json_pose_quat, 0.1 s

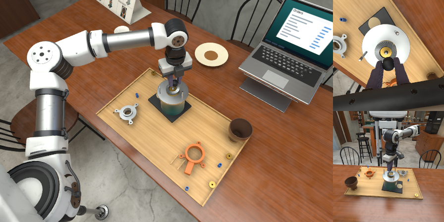R 770 41 940, 0 -1 -100, 87 -50 0, 24. Base. Camera 385 -250 1537, 38 34 -86, 64 -77 -2
{"arm": {"position": [0.770, 0.041, 0.940], "rotation": [0.003, 0.866, 0.501, -0.003], "gripper": 0.024}, "base": [0.000, 0.000, 0.000]}

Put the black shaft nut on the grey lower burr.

{"arm": {"position": [0.771, 0.051, 0.922], "rotation": [0.003, 0.845, 0.534, -0.003], "gripper": 0.016}}
